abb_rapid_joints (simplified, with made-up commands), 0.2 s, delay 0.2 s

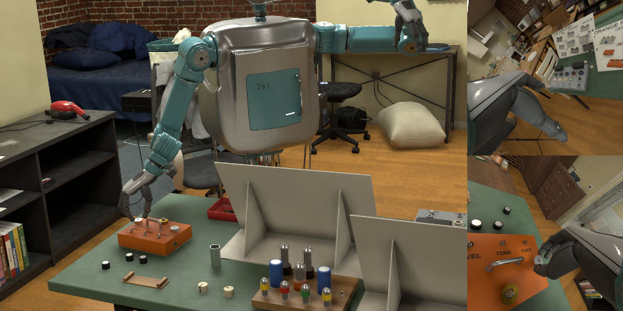R joints -6 22 23 110 -13 -103 78, 279 -545 76, 0 -1 -100, -20 -98 1, 23, tips 15 28 124, 24 65 126, 5 68 125. L joints 82 58 -28 119 76 -115 45, 415 315 492, 0 0 -100, -100 0 0, 96, tips 15 12 123, 21 -106 124, 4 -106 125. Torso joints 388. Base. Camera 1996 -953 807, -88 37 -31, 41 91 -6
T_ROB_R: MoveAbsJ [-6.4,21.9,23.5,110.1,-13.3,-102.6,78.3], v10, fine, tool0;
T_ROB_R: g_MoveTo 23.0;
T_ROB_R: Set_thumb [15.4,28.2,124.4];
T_ROB_R: Set_index [24.2,64.7,126.0];
T_ROB_R: Set_middle [5.4,67.8,125.5];
T_ROB_L: MoveAbsJ [81.6,58.1,-28.5,119.2,75.9,-115.2,44.6], v10, fine, tool0;
T_ROB_L: g_MoveTo 96.0;
T_ROB_L: Set_thumb [15.2,12.0,123.1];
T_ROB_L: Set_index [21.2,-105.7,124.2];
T_ROB_L: Set_middle [4.1,-106.2,125.3];
Set_torso [388.3];
Set_base [0.0,0.0,0.0];

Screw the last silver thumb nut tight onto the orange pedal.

T_ROB_R: MoveAbsJ [-27.7,31.7,29.0,116.7,11.7,-72.6,52.6], v500, fine, tool0;
T_ROB_R: g_MoveTo 30.1;
T_ROB_R: Set_thumb [15.4,24.5,124.3];
T_ROB_R: Set_index [24.2,69.7,125.0];
T_ROB_R: Set_middle [6.4,69.8,125.5];
T_ROB_L: MoveAbsJ [81.7,58.0,-28.6,119.2,75.8,-115.3,44.6], v10, fine, tool0;
Set_base [0.1,0.0,0.0];
